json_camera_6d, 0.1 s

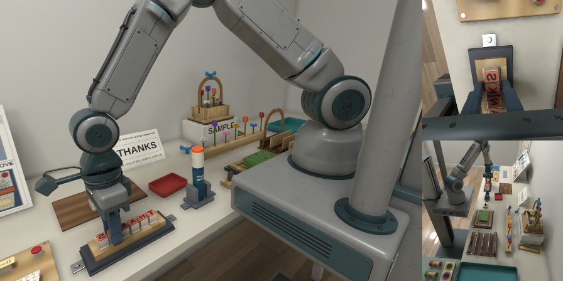R -206 191 470, -1 94 35, -67 -26 69, 32. Base. Camera 385, 0 -94 -34
{"arm": {"position": [-0.206, 0.191, 0.470], "rotation": [-0.741, 0.228, -0.632, -0.672, -0.259, 0.694], "gripper": 0.032}, "base": [0.000, 0.000, 0.000]}

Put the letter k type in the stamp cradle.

{"arm": {"position": [-0.206, 0.192, 0.470], "rotation": [-0.741, 0.228, -0.632, -0.672, -0.262, 0.693], "gripper": 0.037}, "base": [0.000, 0.000, 0.000]}
